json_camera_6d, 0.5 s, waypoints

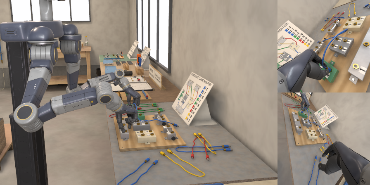R -54 156 1348, 10 93 35, 63 -33 71, 13, tips 15 27 125, 15 66 125, 6 44 74, -10 40 66, -21 39 60. L -33 103 1947, -2 98 18, -94 -9 34, 2, tips 16 -32 125, 16 -54 126, 6 -45 67, -10 -42 59, -21 -40 54. Base. Camera 1524, -1 -97 -25
{"right": {"position": [-0.054, 0.156, 1.348], "rotation": [-0.773, -0.150, 0.617, 0.628, -0.328, 0.706], "gripper": 0.013, "thumb": [0.015, 0.027, 0.125], "index": [0.015, 0.066, 0.125], "middle": [0.006, 0.044, 0.074], "ring": [-0.010, 0.040, 0.066], "little": [-0.021, 0.039, 0.060]}, "left": {"position": [-0.033, 0.103, 1.947], "rotation": [-0.352, 0.165, -0.922, -0.936, -0.087, 0.341], "gripper": 0.002, "thumb": [0.016, -0.032, 0.125], "index": [0.016, -0.054, 0.126], "middle": [0.006, -0.045, 0.067], "ring": [-0.010, -0.042, 0.059], "little": [-0.021, -0.040, 0.054]}, "base": [0.000, 0.000, 0.000]}

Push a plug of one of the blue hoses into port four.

{"right": {"position": [-0.055, 0.156, 1.348], "rotation": [-0.773, -0.149, 0.617, 0.627, -0.329, 0.706], "gripper": 0.014, "thumb": [0.014, 0.027, 0.125], "index": [0.015, 0.067, 0.125], "middle": [0.006, 0.044, 0.074], "ring": [-0.010, 0.040, 0.066], "little": [-0.021, 0.039, 0.060]}, "left": {"position": [-0.034, 0.102, 1.946], "rotation": [-0.352, 0.164, -0.922, -0.936, -0.087, 0.342], "gripper": 0.013, "thumb": [0.015, -0.027, 0.125], "index": [0.015, -0.068, 0.125], "middle": [0.006, -0.043, 0.072], "ring": [-0.010, -0.042, 0.063], "little": [-0.021, -0.039, 0.058]}, "base": [0.000, 0.000, -0.001]}
